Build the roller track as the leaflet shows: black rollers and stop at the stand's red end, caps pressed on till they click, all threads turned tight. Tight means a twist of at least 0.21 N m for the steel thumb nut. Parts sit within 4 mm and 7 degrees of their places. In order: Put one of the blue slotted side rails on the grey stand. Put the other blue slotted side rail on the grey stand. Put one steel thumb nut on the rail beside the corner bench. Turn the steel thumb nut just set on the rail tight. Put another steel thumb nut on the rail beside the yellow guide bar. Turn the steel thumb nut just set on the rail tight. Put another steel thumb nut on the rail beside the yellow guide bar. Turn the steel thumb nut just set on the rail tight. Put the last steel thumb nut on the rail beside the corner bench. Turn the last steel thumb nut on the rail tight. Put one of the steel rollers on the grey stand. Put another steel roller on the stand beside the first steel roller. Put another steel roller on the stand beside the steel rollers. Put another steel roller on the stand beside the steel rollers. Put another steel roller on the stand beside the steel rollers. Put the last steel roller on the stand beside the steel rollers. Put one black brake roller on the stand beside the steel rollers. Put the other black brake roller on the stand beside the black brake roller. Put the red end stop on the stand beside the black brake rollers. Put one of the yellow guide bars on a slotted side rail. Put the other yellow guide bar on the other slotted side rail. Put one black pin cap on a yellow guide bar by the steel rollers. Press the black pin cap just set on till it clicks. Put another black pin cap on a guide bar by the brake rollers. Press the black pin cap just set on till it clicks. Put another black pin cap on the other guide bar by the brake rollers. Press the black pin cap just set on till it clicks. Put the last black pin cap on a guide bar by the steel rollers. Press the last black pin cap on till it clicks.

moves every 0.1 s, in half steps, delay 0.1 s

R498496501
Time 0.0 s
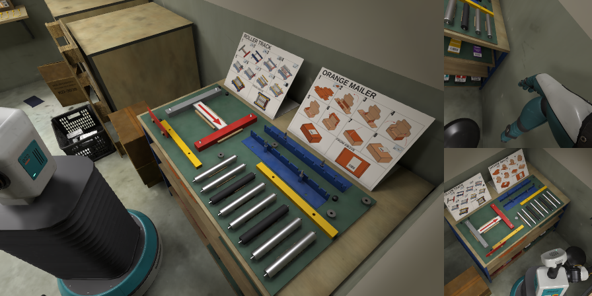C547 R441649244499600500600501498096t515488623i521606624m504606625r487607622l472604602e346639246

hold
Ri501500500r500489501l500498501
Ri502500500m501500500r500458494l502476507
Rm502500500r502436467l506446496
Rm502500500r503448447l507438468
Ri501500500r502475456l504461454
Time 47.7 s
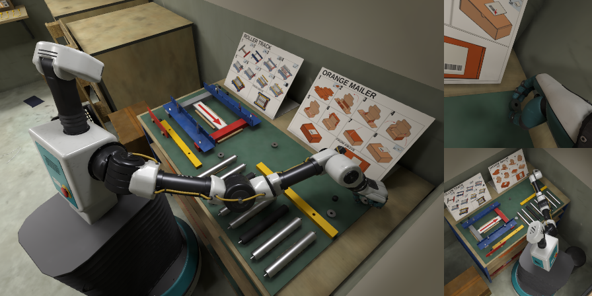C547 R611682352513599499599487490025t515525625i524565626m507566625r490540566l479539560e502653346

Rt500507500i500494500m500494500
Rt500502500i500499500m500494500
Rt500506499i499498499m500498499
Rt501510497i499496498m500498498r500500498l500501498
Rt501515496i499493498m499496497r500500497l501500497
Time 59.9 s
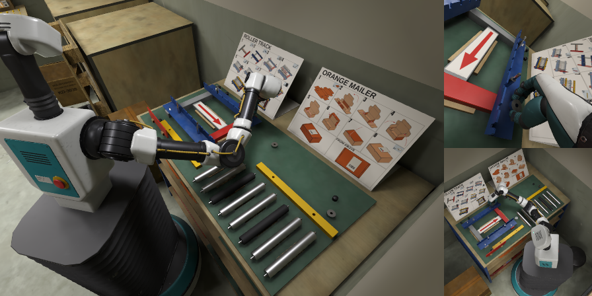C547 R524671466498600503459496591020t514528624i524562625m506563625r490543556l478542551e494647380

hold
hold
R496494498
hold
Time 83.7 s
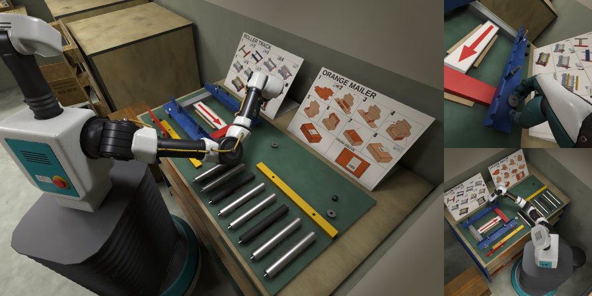C547 R527674466500600500458500591025t515528624i525573627m506563624r490540566l479539559e493647385

R495496516498482500500m500507501
R487494509500464500500m501507501
R482496498500448498500i500502500
R479496492500438498500
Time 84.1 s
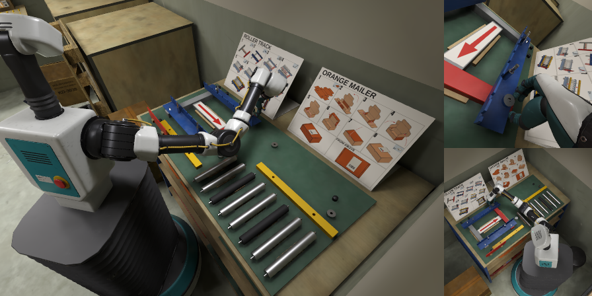C547 R528674469500600499447501585028t515524624i523567625m506568625r490540566l479539559e491645394

R479496486500438500500i500502501
R481494484500442500500t500505500i500497500m500495500
R489496487500466500500i500496500
Rt500505500i500495500m500495500
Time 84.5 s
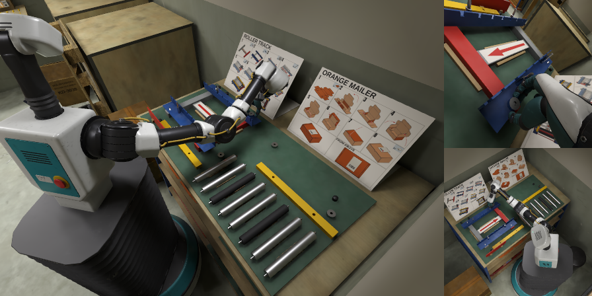C547 R524674467500600500415500553029t515525624i523569625m507569625r490540566l479539559e488639406

Rt500499500i500496500m500495500
R496496498500506500500t501501500i500501500m500499500
R498498498500526500500t502516496i499494498m499493497r500500498l500501499
R498498496500544498500t504531488i498487495m499487493r500500497l501501498
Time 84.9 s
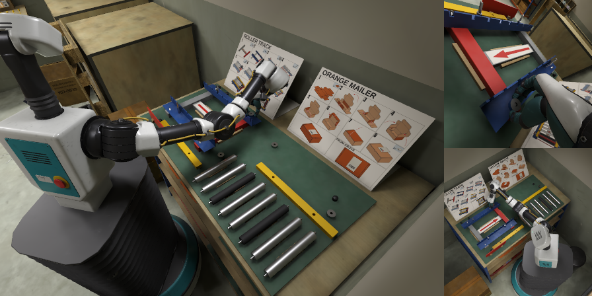C547 R524674466500600499414500551023t514526625i524565625m507564626r490540566l479539559e487638407

R497496494500552500500t505539482i498481493m499482491l501501497
R496496496500554500500r500500497
R494494497500554500500i497481493m499480491r500500497l500500498
R494494497502554500500t511535483r500500497l500500498
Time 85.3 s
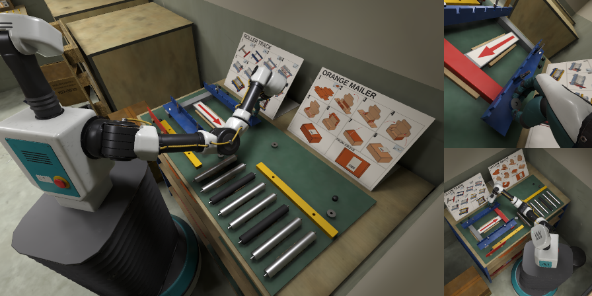C547 R524674466500600499436501577017t510532623i525564625m507564625r490540563l479540556e491646393

R494494497502554500500r500500497l500500498
R496494498500554500500t516535483m498480490l500501498
R496494498500556500500r500501497l500501498
R494494497502550500500t514527489i497487495m498484493r500500498
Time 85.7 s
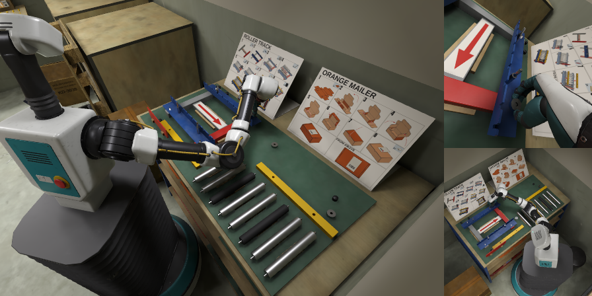C547 R524674466500600499471501596016t506532623i524563624m508564625r490540560l479540554e494649379

Rt505510498i499495499m498494498r500500501l500499500
R496492498500502498500t501499500i500502500m499501500l500499501
R498492498498484498500t502496500i500504500m501503500
R498494498500472500500t503495500i500506500m501504500
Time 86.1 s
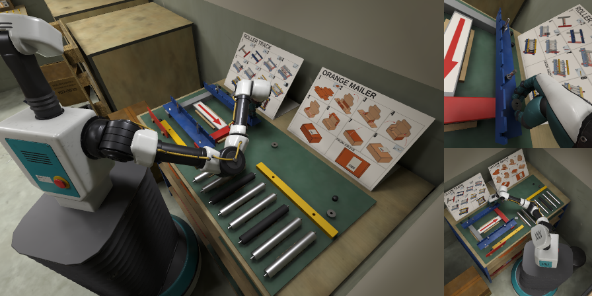C547 R524674466500600500490500600018t504532622i525563625m507565625r490540559l478540553e494650374

R498496498500454500500t507492501i499507500m500505499r500500502l500500502
R500496498500436500500t510493502i499505501m499504500r500499503
R500496500500426500500t507496502i499501501m499501500
R500496500500424500500t504500501r500500502l500500502
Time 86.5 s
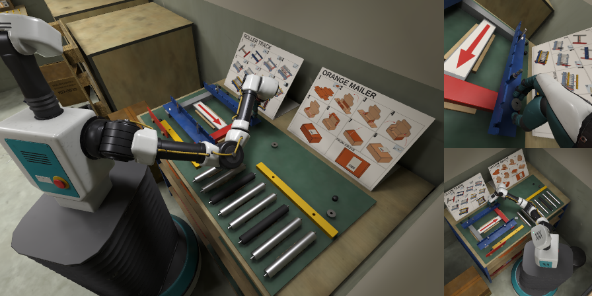C547 R524674466500600499459501591032t510524623i524570625m507571625r490540562l478540555e493649383

R498496500500428498500r500500502
R496496500500434498500t501501500r500500502
R494494497498452500500r500500502l501500502
R494494497498478500500
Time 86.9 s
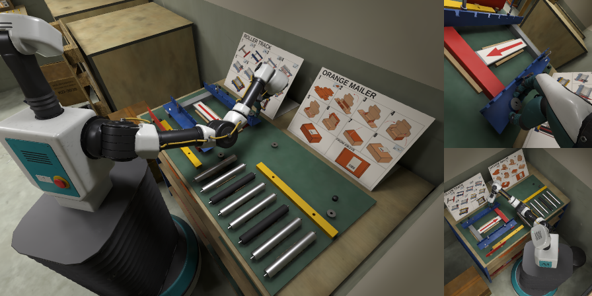C547 R524674466500600500418500557031t514524624i524569626m507570625r490540564l478540557e488640403

Rr500501501
R499496494500500498500l500500501
hold
Rt500501500i500498500m500499500l500499501
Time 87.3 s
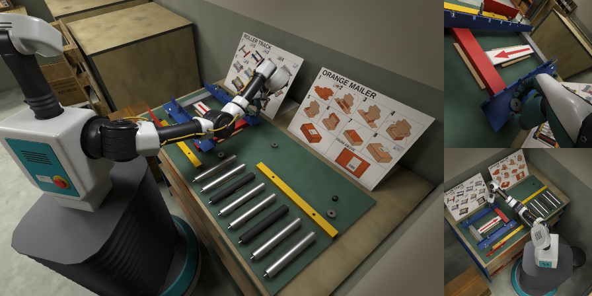C547 R524674466500600499413500549031t515524624i524569626m507570625r490540566l479540559e487637408

Rt500505500i500494500m500495500
R494498497502502500500
R494498495502504500500t500505500i500494500m500495500
Rt500502500i500500499m500495500
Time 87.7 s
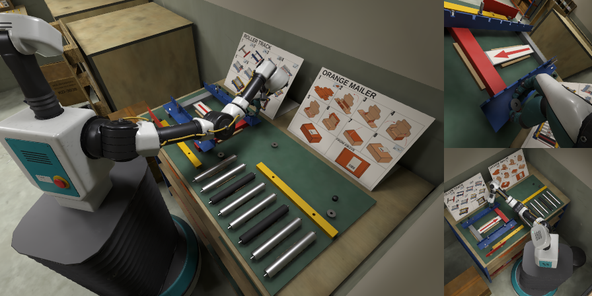C547 R524674466500600500413500549023t515527625i524565626m507566625r490540566l479539560e487637407

R498496496500512500500t501508498i499494498m499496498
R498496496500526500500t503523492i498487496m499489495r500500498l500501498
R496496496500536500500t504534485i497481493m499484492r500500497l501500497
R496496496500538500500t506537482i497479492m499482491l501501497
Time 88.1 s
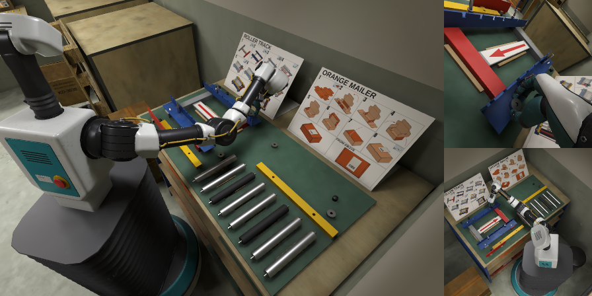C547 R524674466500600500420500560019t513530624i524564625m506564625r490540565l478539559e489641402

R496494498500538500500r500500497l501501497
R496494500500540500500r500500497
R496494500502540500500t511534483l500500498
R496494500502538498500r500500497l500500498
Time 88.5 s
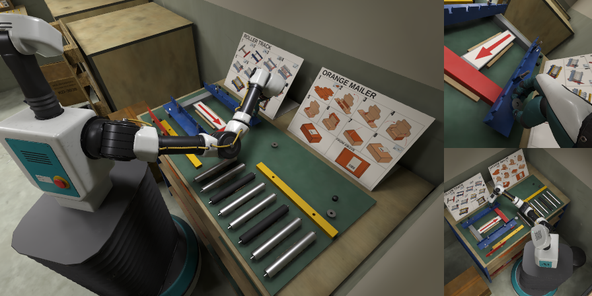C547 R524674466500600499441501581015t508532623i526561625m505564624r490540561l479540555e491647391

R498494500500538498500t515534483m500481491l500500498
R498494500500540500500
R498494498500540500500t517535483i494481492r500501498l500501498
R496494498500538498500
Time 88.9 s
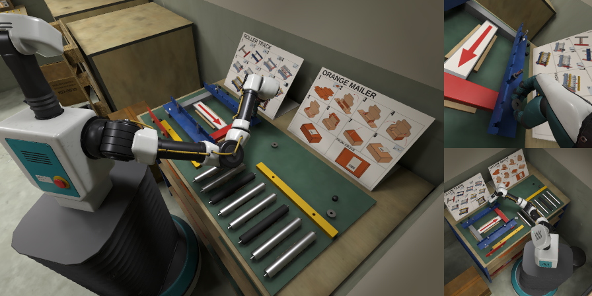C547 R524674466500600500466500594015t506533622i526560625m507564624r490540559l479540553e493649381

R496494498500532498500t520535483
R498494498500524500500r499501499l500501499
R498494498500516500500t523536482r499501499
R498494496500514500500
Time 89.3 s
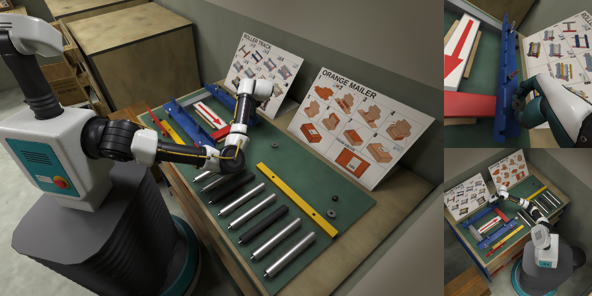C547 R524674466500600500485500599015t504533622i525560625m508564624r490542557l478542551e494650375

R498494496500514498500t524536482r500501499
R498494498500516498500
R498494496500512500500
hold
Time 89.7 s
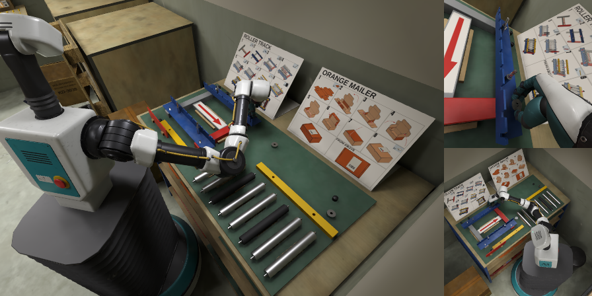C547 R524674466500600500494500600015t505533622i525560625m508564624r490542556l478542551e494650373

Rt525536481i495481491m497480490
R496496498500500500500
hold
Ri496477490m501486493
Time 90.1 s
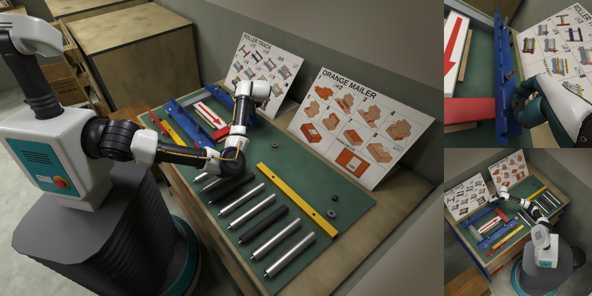C547 R524674466500600501494499600014t507533622i524563625m503560623r490542556l478542551e494650373

Rt523535482m502488494
hold
R496496498500500500500i499478491
Ri501476491m501490495
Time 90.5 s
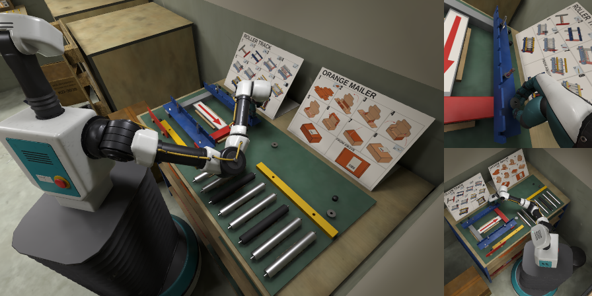C547 R525674466500600501494499600013t511534623i519565625m505558622r490542556l478542551e494650373

Ri500475490m501492496
Rt506532484i498477492m501493497
hold
Rt505524490i501481494m500496498
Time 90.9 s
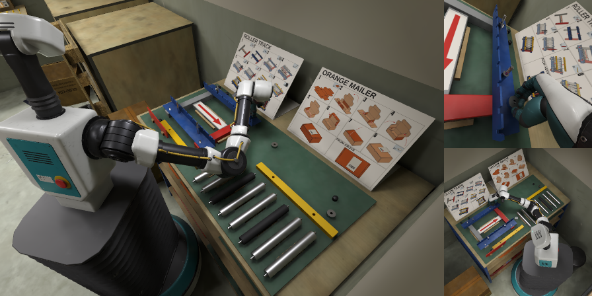C547 R526674466500600501494499600009t512536622i521566626m506553620r490542556l478542551e495649373

Rt504507498i499494498m500499499
Rt503496501i498501500m500501500
Rt504495501i498503500m500504500
Rt504493501i498505500m500505501
R482496500t504489501i500507499m500513503r500500503l501498502
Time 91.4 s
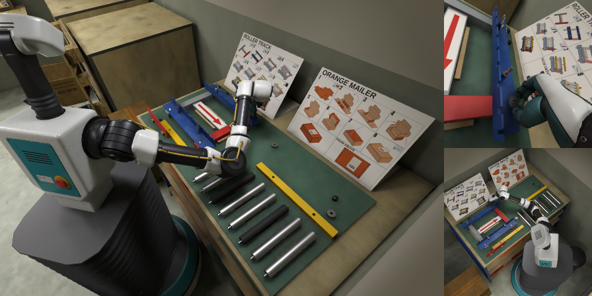C547 R526674466501600500495500600012t511534622i521568626m505554620r490542556l478542551e495649373

Rt503488501i502506499m501517504r500499504l500499503
Rt501493501i503500500m501520505r500498507l501498506
R484496505502494502500t500498501i503496500m502520505r500499504l500499503
R494488499498480498500m501505502r500500504l501498503
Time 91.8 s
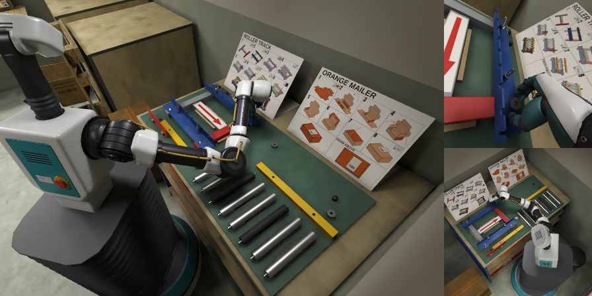C547 R524674466500600501494499600035t515522624i522575625m506569624r490541560l478540554e494650373

R498474498498464498500m500497500r500500502l500499503
R498446498498454500500t500501500m500493500r500500502
R502424496498460500500t500499500i500501500m500497500r500500502
R531424489500490500500
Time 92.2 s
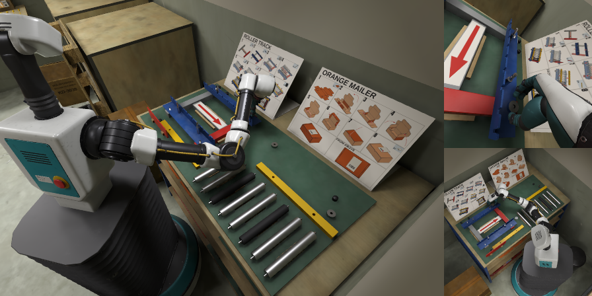C547 R523669466500600500471501596034t515523624i523570625m506573625r490541564l479539558e494647380

R560436479500520500500r500499501
R579452469500542500500
R581464465500552500500
R578472463500554498500
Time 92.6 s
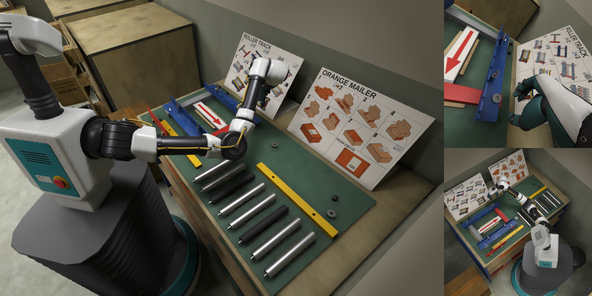C547 R535655462500600499479501598035t515522624i523571625m506572626r490540566l478539559e497640383

R574478461500554498500
R570482458500554498500l500500501
R566488454500554498500
R561494451500554498500
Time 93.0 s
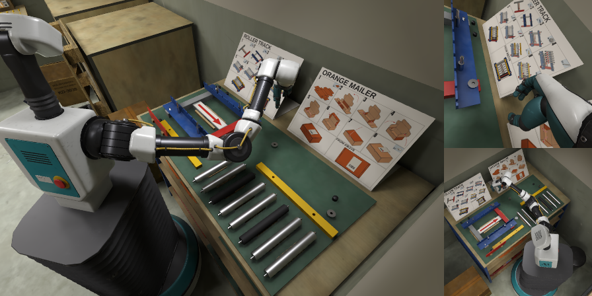C547 R552651454500600499520501598035t515522624i523571625m506572626r490540566l478539559e500635376

R557498447500554500500
R553502447500554500500
R549506444500554498500
R541512444500550498500
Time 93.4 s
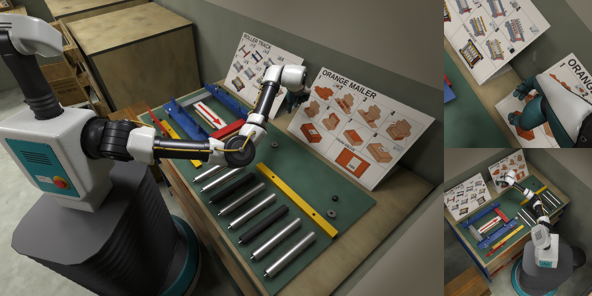C547 R565651443500600499557501582035t515522624i523571625m506572626r490540566l478539560e502631367

R531512449500542498500
R515506467500526500500
R501500488
hold
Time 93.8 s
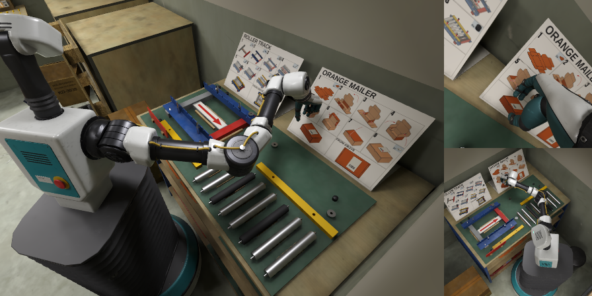C547 R573654434500600499579500562035t515522624i523571625m506572626r490540566l478539560e504623356

hold
hold
hold
B500501496
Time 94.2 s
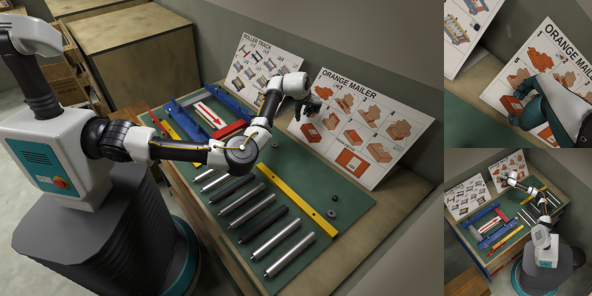C547 R573655434500600499579500561035t515522624i523571625m506572626r490540566l478539560e504623357

B500505484
B499510468
B499516454
B499519443
